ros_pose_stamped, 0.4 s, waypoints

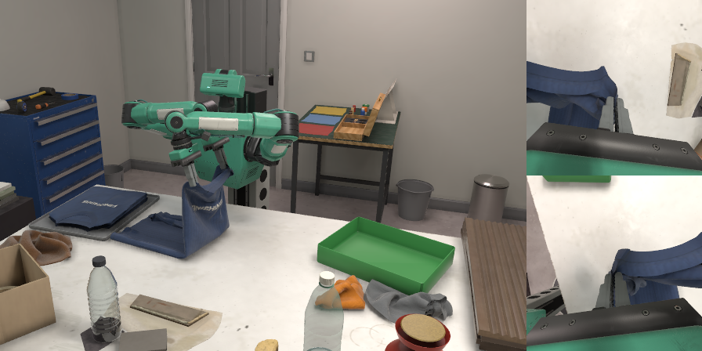R 414 274 1087, -5 35 -93, 99 16 0, 4. L 611 302 1089, -5 28 -96, 99 16 0, 4. Base. Camera 1739 1337 1687, -78 -52 -35, -56 83 2
right_pose: {position: {x: 0.4136, y: 0.2736, z: 1.0874}, orientation: {x: -0.638, y: -0.749, z: -0.118, w: 0.137}}
right_gripper: {position: 0.0044}
left_pose: {position: {x: 0.6106, y: 0.3017, z: 1.0890}, orientation: {x: -0.641, y: -0.754, z: -0.091, w: 0.110}}
left_gripper: {position: 0.0040}
base: {forward: 0.0000, left: 0.0000, turn_left: 0.000}

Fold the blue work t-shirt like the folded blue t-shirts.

right_pose: {position: {x: 0.4139, y: 0.2761, z: 1.0874}, orientation: {x: -0.638, y: -0.749, z: -0.118, w: 0.137}}
right_gripper: {position: 0.0011}
left_pose: {position: {x: 0.6108, y: 0.3046, z: 1.0885}, orientation: {x: -0.641, y: -0.754, z: -0.091, w: 0.110}}
left_gripper: {position: 0.0021}
base: {forward: 0.0004, left: -0.0016, turn_left: -0.003}
